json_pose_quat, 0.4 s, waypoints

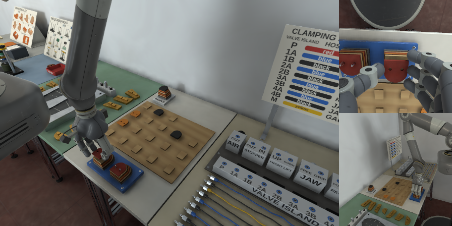R 310 5 889, 3 1 -100, 19 98 2, 41, tips 0 -32 176, 30 28 178, 0 32 178, -30 28 178. Base. Camera -42 -445 1451, 72 35 -60, 44 -90 1
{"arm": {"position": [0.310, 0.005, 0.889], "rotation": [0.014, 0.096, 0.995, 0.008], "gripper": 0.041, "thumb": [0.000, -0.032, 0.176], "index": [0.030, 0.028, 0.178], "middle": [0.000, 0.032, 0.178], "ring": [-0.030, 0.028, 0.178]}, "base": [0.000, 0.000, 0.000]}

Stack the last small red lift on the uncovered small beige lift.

{"arm": {"position": [0.309, 0.006, 0.872], "rotation": [0.016, 0.096, 0.995, 0.011], "gripper": 0.026, "thumb": [0.000, -0.029, 0.175], "middle": [0.000, 0.028, 0.177]}}
